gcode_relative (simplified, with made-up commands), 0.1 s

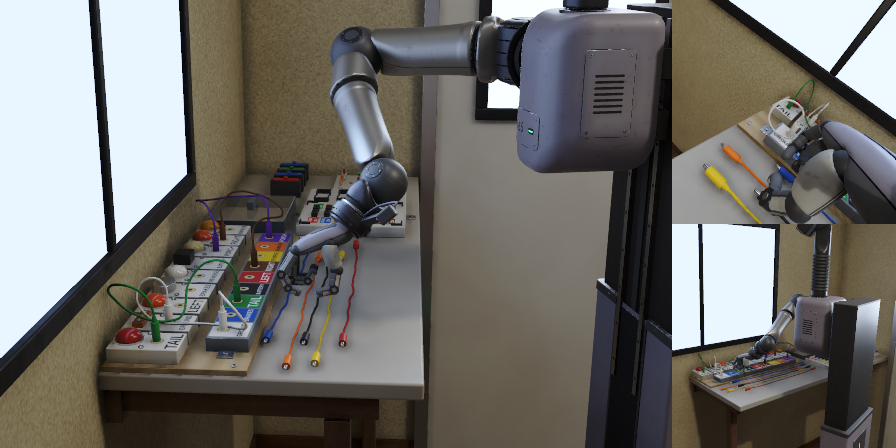R 439 9 70, 13 32 -94, 99 -10 10, 11, tips 15 23 90, 14 56 91, 5 36 62, -8 34 56. Base. Camera 586 1248 543, -14 -95 -28, -99 15 0

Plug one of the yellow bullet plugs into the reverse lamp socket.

G91 G1 X-0.7 Y7.1 Z-12.3 A2.1 B1.1 C-1.4 S10.8
